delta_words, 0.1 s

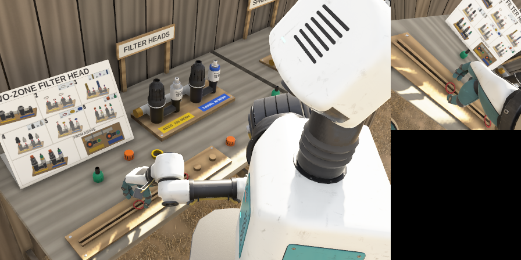R -114 940 771, 0 100 0, -81 0 59, 48, tips 15 15 124, 24 78 125, 6 79 125, -10 40 66, -21 39 59. Base. Camera 987, 4 65 76, 100 -6 0

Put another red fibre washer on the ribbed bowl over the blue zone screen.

R right 1 away 1 close 1t500500500i500500500m500500500r500500500l500500499 B500500500
